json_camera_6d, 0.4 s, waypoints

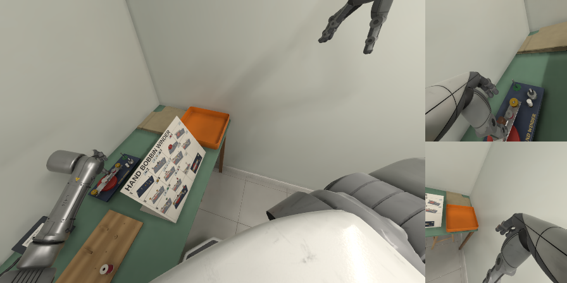R 374 -281 402, 0 66 75, -45 -68 59, 104, tips 9 -10 133, 25 112 135, 7 113 135, -11 113 131. L -544 121 717, 7 61 79, 59 61 -52, 72, tips 12 -8 134, 25 -95 135, 7 -96 135, -10 -43 71. Base. Camera 736, 0 -65 -76
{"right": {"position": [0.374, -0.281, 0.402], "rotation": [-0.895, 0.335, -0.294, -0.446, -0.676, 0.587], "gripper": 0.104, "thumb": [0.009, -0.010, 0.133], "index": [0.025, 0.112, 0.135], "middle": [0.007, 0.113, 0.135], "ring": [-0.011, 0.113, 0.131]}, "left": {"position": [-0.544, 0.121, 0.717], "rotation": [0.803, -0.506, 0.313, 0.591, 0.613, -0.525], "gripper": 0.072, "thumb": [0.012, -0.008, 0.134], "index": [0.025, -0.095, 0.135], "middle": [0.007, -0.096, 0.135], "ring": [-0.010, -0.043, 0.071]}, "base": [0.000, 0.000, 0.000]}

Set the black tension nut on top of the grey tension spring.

{"right": {"position": [0.374, -0.282, 0.403], "rotation": [-0.895, 0.336, -0.293, -0.446, -0.676, 0.587], "gripper": 0.104, "thumb": [0.009, -0.010, 0.133], "index": [0.025, 0.112, 0.135], "middle": [0.007, 0.113, 0.135], "ring": [-0.011, 0.113, 0.131]}, "left": {"position": [-0.551, 0.198, 0.648], "rotation": [0.809, -0.488, 0.326, 0.584, 0.611, -0.534], "gripper": 0.041, "thumb": [0.015, -0.023, 0.134], "index": [0.026, -0.078, 0.136], "middle": [0.007, -0.078, 0.135], "ring": [-0.010, -0.043, 0.071]}, "base": [0.000, 0.000, 0.000]}
